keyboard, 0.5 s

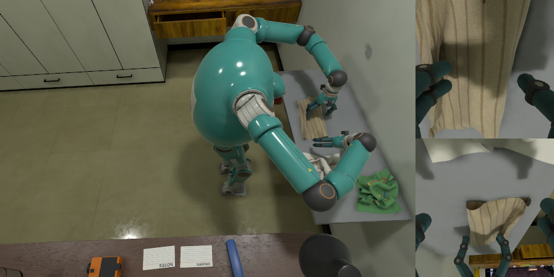R 511 929 546, -2 85 53, -100 -1 -2, 119, tips 0 -69 145, 12 67 147, -12 67 146. L 519 969 737, 0 100 -2, 100 0 -3, 72, tips 0 45 146, 12 -44 147, -12 -45 147. Base. Camera 1840, -4 85 53, 100 5 0

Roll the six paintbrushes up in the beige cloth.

R> x1 L> f12 j1
